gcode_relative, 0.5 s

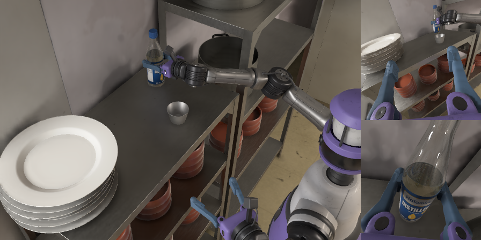R 786 -105 1411, 97 -15 -17, -16 -99 0, 65. L 290 323 1458, 88 -46 -7, -46 -89 3, 100. Camera 63 825 2258, 39 -59 -71, -84 -54 0

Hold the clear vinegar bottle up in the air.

T1 G91 G1 X-0.1 Y0.0 Z6.3 A0.0 B0.0 C0.0 S54.9
